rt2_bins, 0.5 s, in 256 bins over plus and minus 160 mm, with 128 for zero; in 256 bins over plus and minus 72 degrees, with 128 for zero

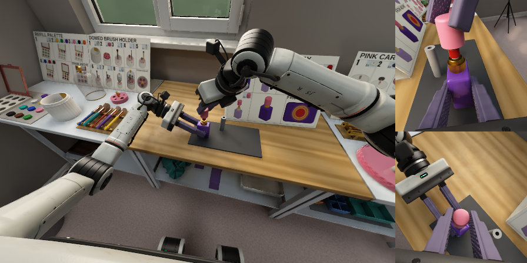R 537 31 152, 45 33 -83, 60 -80 0, 30. L 538 32 37, -10 -90 -42, -99 11 0, 34. Base. Camera 150 10 444, 68 8 -73, 12 -99 0

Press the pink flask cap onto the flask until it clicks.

0 128 128 111 128 128 128 215 128 128 128 128 128 128 207 128 128 128
